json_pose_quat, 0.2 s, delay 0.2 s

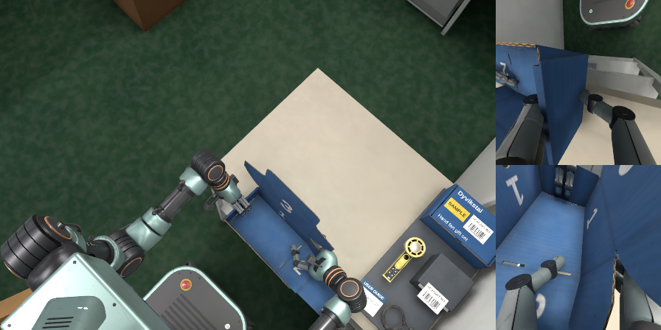R 503 -107 846, 15 81 -56, 93 7 36, 40, tips 0 -29 145, 12 28 146, -12 28 147. L 455 92 845, 3 -45 -89, 4 89 -45, 3, tips 0 10 144, 12 -9 145, -12 -10 145. Base. Camera 267 -115 2234, 21 19 -96, 69 -73 0
{"right": {"position": [0.503, -0.107, 0.846], "rotation": [0.212, -0.539, -0.700, -0.417], "gripper": 0.040, "thumb": [0.000, -0.029, 0.145], "index": [0.012, 0.028, 0.146], "middle": [-0.012, 0.028, 0.147]}, "left": {"position": [0.455, 0.092, 0.845], "rotation": [0.021, 0.014, 0.972, -0.234], "gripper": 0.003, "thumb": [0.000, 0.010, 0.144], "index": [0.012, -0.009, 0.145], "middle": [-0.012, -0.010, 0.145]}, "base": [0.000, 0.000, 0.000]}

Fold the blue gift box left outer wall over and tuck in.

{"right": {"position": [0.503, -0.108, 0.837], "rotation": [0.204, -0.541, -0.701, -0.418], "gripper": 0.043, "thumb": [0.000, -0.034, 0.146], "index": [0.012, 0.025, 0.146]}, "left": {"position": [0.456, 0.093, 0.846], "rotation": [0.019, 0.012, 0.956, -0.292], "gripper": 0.000, "thumb": [0.000, -0.009, 0.134], "index": [0.012, 0.005, 0.139], "middle": [-0.012, 0.002, 0.139]}}
